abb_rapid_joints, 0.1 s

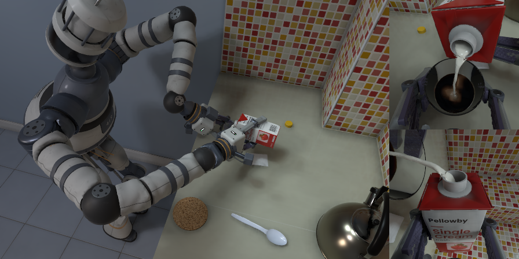R joints -61 146 -106 91 -60 3 -117, 594 31 962, 56 81 -16, 4 17 98, 54. L joints 142 8 59 110 -120 -76 119, 517 38 892, 79 14 -60, 17 -98 0, 69. Torso joints 391. Camera 567 -591 1639, -18 63 -75, 96 27 0
T_ROB_R: MoveAbsJ [-61.5,146.4,-106.3,91.4,-59.8,2.5,-116.9], vmax, fine, tool0;
T_ROB_R: g_MoveTo 54.3;
T_ROB_L: MoveAbsJ [141.9,8.3,59.3,110.0,-119.9,-75.6,119.1], vmax, fine, tool0;
T_ROB_L: g_MoveTo 68.8;
Set_torso [391.4];

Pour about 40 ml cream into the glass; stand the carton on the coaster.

T_ROB_R: MoveAbsJ [-61.5,146.4,-106.3,91.5,-59.8,2.5,-116.9], vmax, fine, tool0;
T_ROB_R: g_MoveTo 51.7;
T_ROB_L: MoveAbsJ [141.9,8.4,59.3,110.1,-119.9,-75.6,119.2], vmax, fine, tool0;
T_ROB_L: g_MoveTo 65.0;
